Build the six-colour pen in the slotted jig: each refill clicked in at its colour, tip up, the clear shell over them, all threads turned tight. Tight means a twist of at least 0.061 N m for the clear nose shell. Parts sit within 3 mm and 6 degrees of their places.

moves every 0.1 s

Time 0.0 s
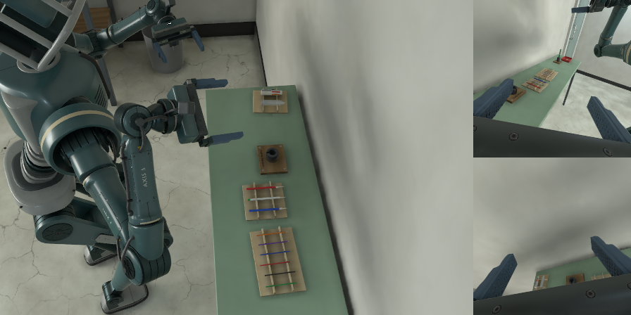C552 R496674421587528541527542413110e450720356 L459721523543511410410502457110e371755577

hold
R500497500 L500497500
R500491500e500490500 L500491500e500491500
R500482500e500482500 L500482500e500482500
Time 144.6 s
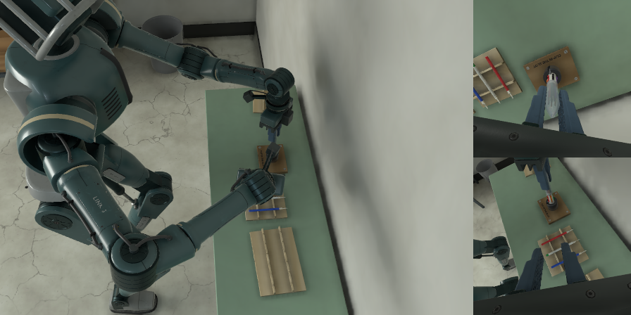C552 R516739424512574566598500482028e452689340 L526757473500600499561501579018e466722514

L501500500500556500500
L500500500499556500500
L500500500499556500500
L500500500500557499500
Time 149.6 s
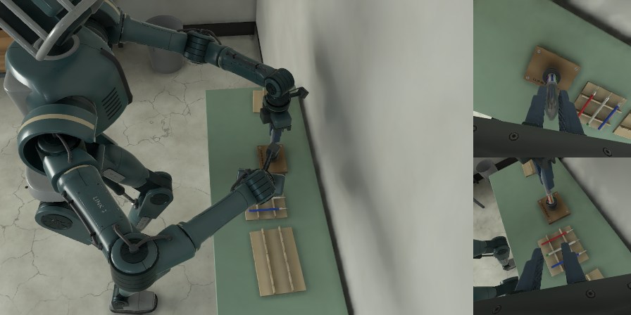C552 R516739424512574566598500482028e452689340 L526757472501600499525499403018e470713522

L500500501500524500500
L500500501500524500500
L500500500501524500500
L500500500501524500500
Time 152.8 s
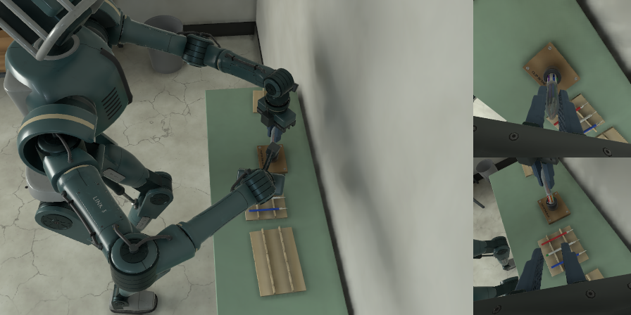C552 R516739424512574566598500482028e452689340 L526757473501600500565499424017e469716521

L501500500500523500500
L501500500500524500500
L500500501500525500500
L500500500500497500500
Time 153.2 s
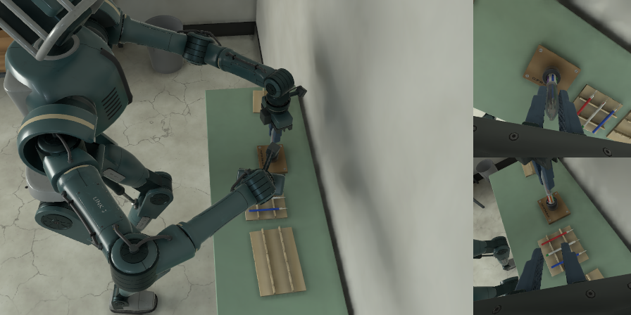C552 R516739424512574566598500482028e452689340 L527757472501600499533499406018e470714522

hold
hold
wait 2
L500500500500500500506
hold
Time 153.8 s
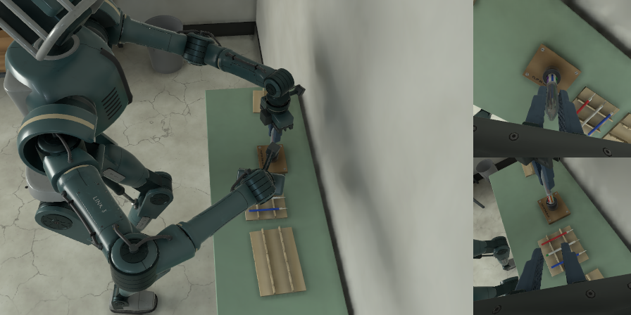C552 R516739424512574566598500482028e452689340 L526757473501600500544499410017e470715521

L500500500500504500500
L500500500500508500500
L500500500500509500500
L500500500500509500500
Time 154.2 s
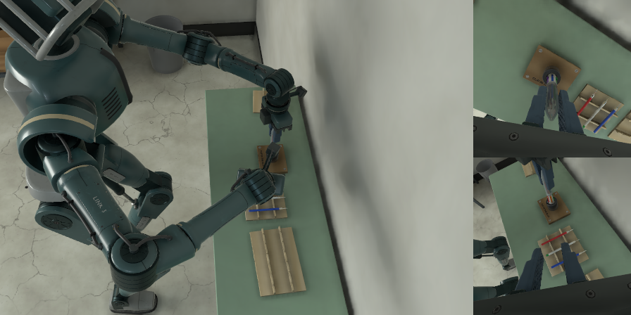C552 R516739424512574566598500482028e452689340 L527757472501600500535499406018e470714522

L500500500500506500500
hold
hold
L500500500500493500500
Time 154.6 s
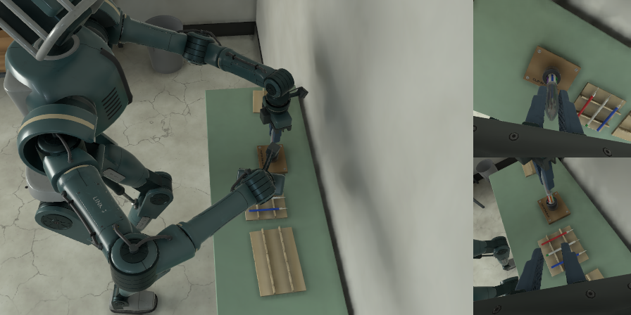C552 R516739424512574566598500482028e452689340 L527757472501600500532499405018e470714522

L500500500500487500526
L500500500500490500500
L500500500500496500500
hold
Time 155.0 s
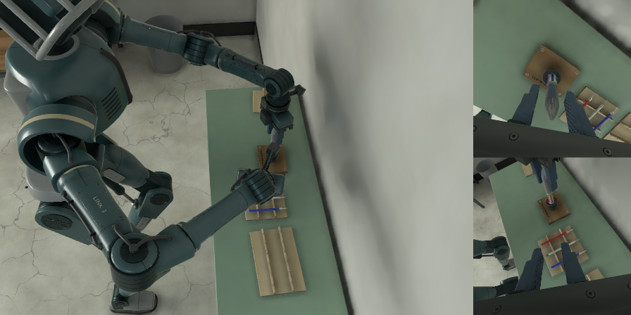C552 R516739424512574566598500482028e452689340 L527757473501600500543499410038e470715521

hold
hold
L500498500
L500488500499500497500
L499476500498500494500
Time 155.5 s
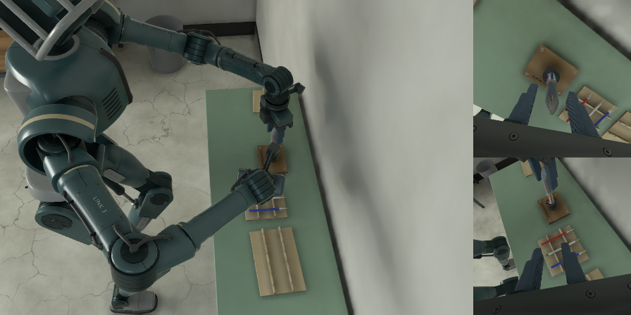C552 R516739424512574566598500482028e452689340 L526754472504600499543497410044e470714522

L495465502497500491500
L489459504496500489500
L479461508496500488500e496493536
L470468511496500489500e493490544
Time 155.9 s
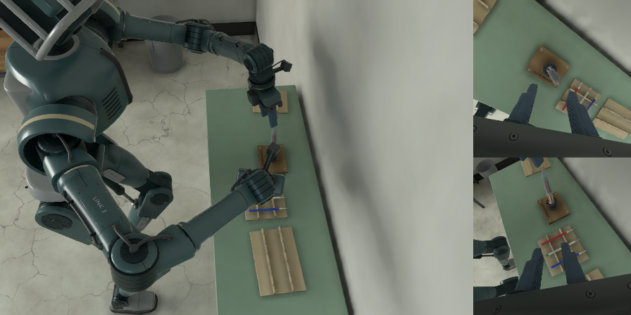C552 R516739424512574566598500482028e452689340 L522740474518598494542487410044e469713533

L465480512496500490500e489492544
L465490511496500491500e486501537
L471497509497500493500
L479500507498500495500
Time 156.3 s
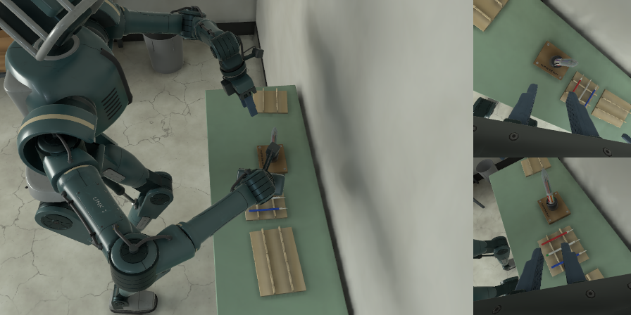C552 R516739424512574566598500482028e452689340 L508734479532594489539477411044e464712548

L489501503
hold
hold
hold
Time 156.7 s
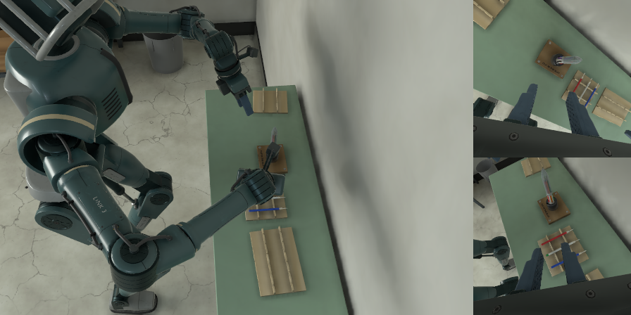C552 R516739424512574566598500482028e452689340 L505734480534593488539475411044e462713551

L511500497502500505500
L522501493504500510500e515484480
L531505489505500514500e520476472
L533510489506500516500e520478463
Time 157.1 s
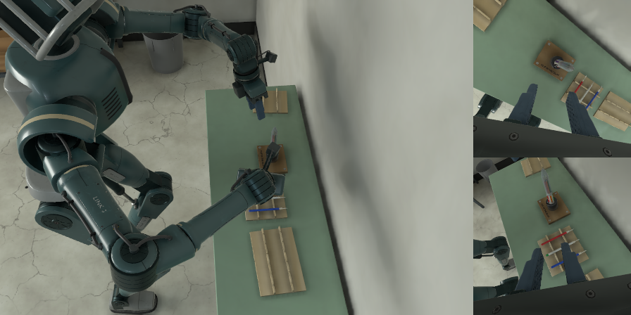C552 R516739424512574566598500482028e452689340 L513735477522597493542484410044e467707543

L531519490506500516500
L527527490505500514500
L521535493503500509500
L515538495
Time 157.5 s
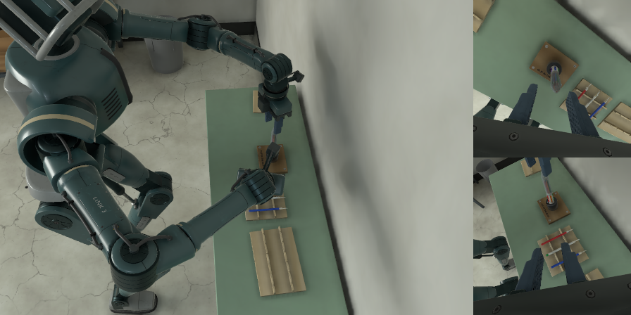C552 R516739424512574566598500482028e452689340 L525747473501600500543499410044e472704527

L508533498
L503524499
L501515499
L500510499
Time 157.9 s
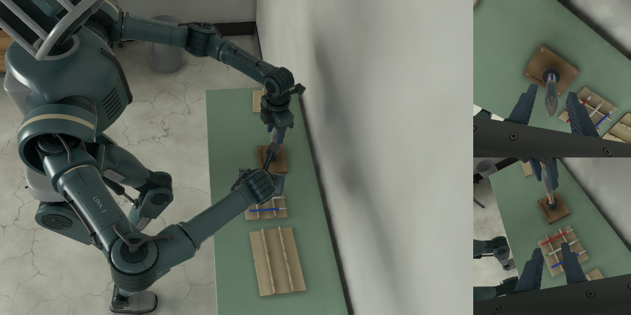C552 R516739424512574566598500482028e452689340 L527757472502600500543499410044e472708524

L500505500
hold
hold
L500500500500500500497
hold
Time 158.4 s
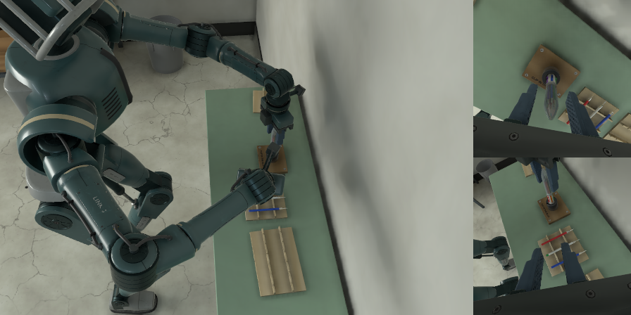C552 R516739424512574566598500482028e452689340 L527757472502600500543499410041e471709524

L500500500500500500497
hold
L500500500500500500497
hold
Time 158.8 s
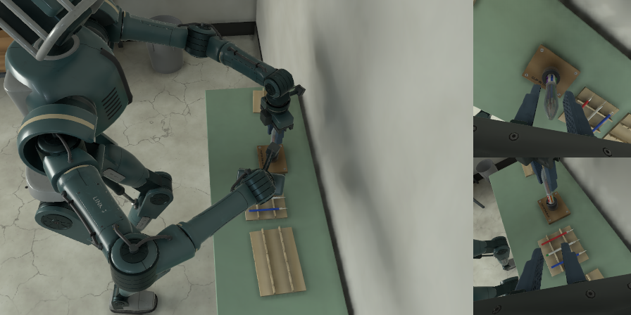C552 R516739424512574566598500482028e452689340 L527757472502600500543499410035e471709524

L500500500500500500497
hold
L500500500500500500497
hold
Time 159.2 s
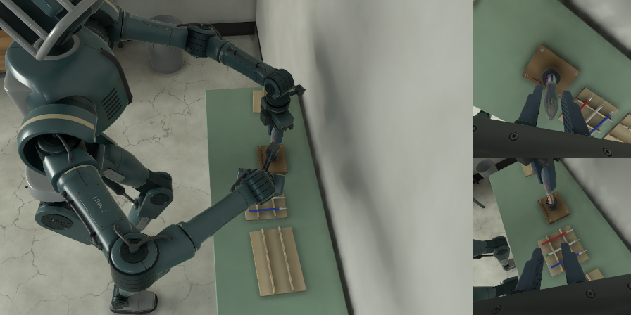C552 R516739424512574566598500482028e452689340 L527757472502600500543499410029e471709524

L500500500500500500497
hold
L500500500500500500497
hold
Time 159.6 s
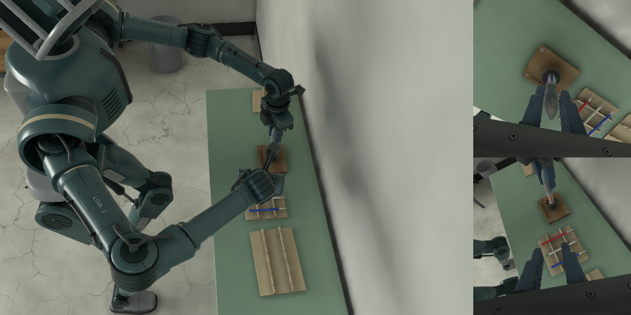C552 R516739424512574566598500482028e452689340 L527757472502600500543499410023e471709524

L500500500500500500497
hold
L500500500500500500497
hold
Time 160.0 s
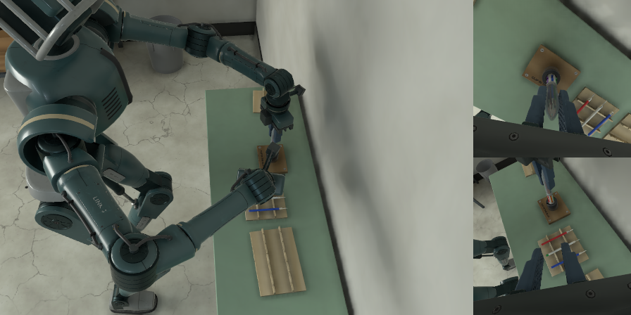C552 R516739424512574566598500482028e452689340 L527757472502600500543499410018e471709524

L500500500500500500497
hold
L500500500500499500500
L501500500500495500500
L500500500500491500500
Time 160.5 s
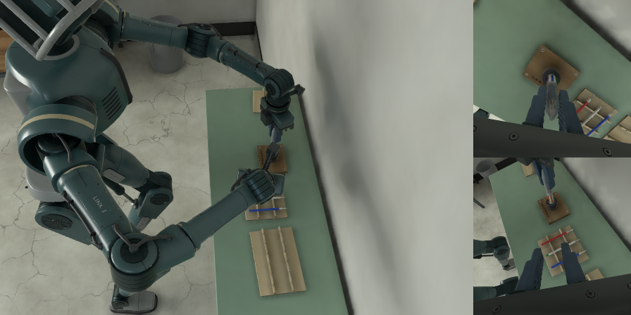C552 R516739424512574566598500482028e452689340 L527757473501600500548499412018e471709524

L500500500
hold
hold
L500500500500499499526
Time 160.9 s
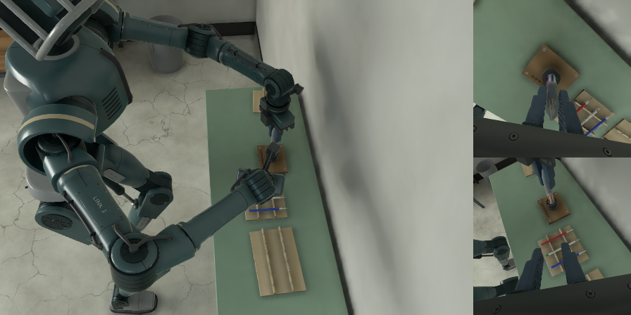C552 R516739424512574566598500482028e452689340 L527757473502600500551499414018e471709524

hold
L500500500500500500500
hold
hold
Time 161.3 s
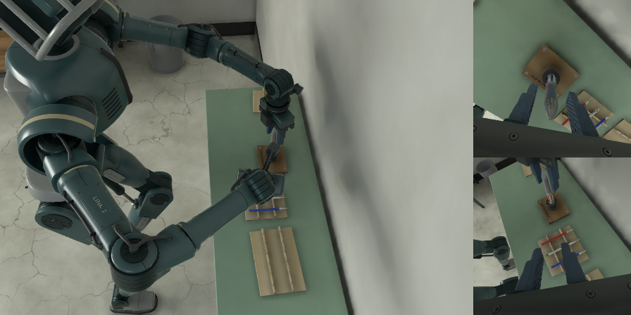C552 R516739424512574566598500482028e452689340 L527757472502600500551499414044e471709524

hold
L500494500499500499500
L500483500498500496500
L498470501498500492500
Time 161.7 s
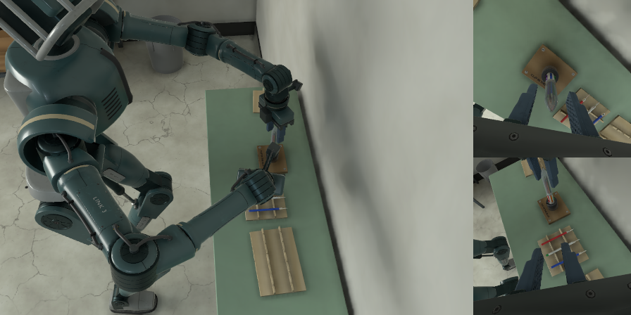C552 R516739424512574566598500482028e452689340 L527753472506600498551496414044e471709526

L493460503497500490500
L484459506496500489500
L474464509496500488500
L467474511496500489500e488501538
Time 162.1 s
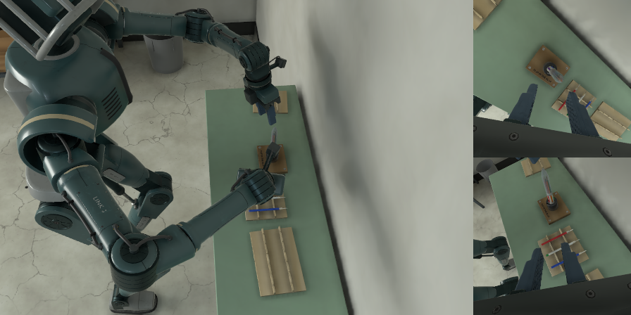C552 R516739424512574566598500482028e452689340 L520738475521598494549484414044e469707538

L464485512496500490500
L467494511497500492500
L475499508498500494500
L485501505498500497500
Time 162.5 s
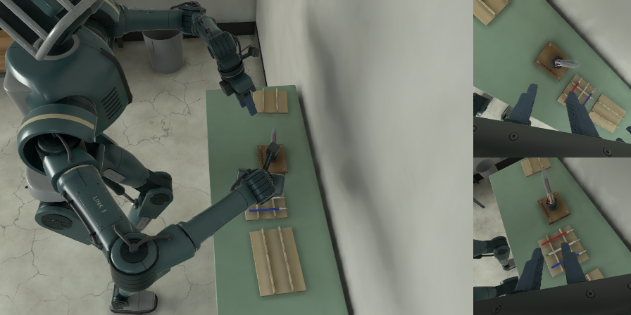C552 R516739424512574566598500482028e452689340 L506734479534593489547474416044e464709551

L494501502499500499500
hold
hold
hold
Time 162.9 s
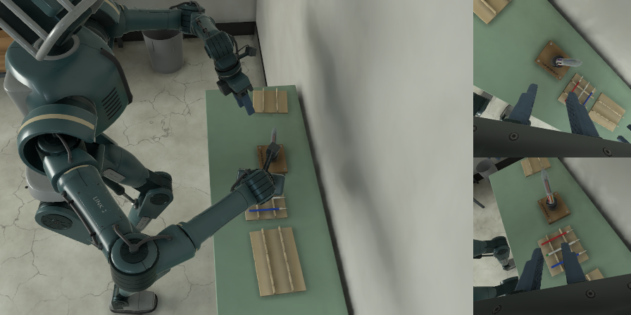C552 R516739424512574566598500482028e452689340 L506734480534593489546473416044e463710552

hold
hold
hold
hold
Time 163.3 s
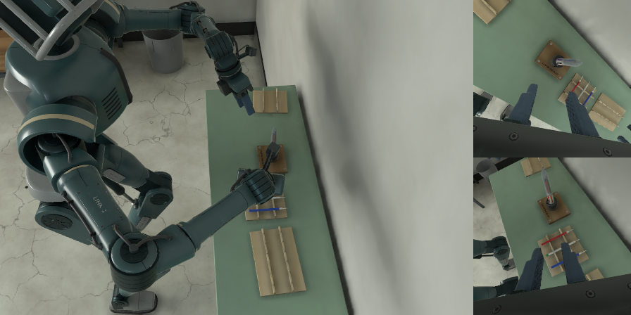C552 R516739424512574566598500482028e452689340 L506734480534593489546473416044e463710552

hold
hold
hold
hold
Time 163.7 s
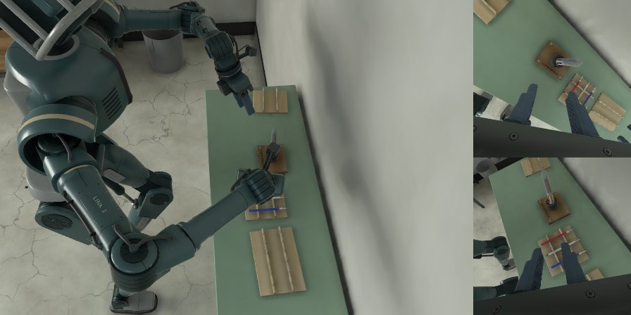C552 R516739424512574566598500482028e452689340 L506734480534593489546473416044e463710552

done
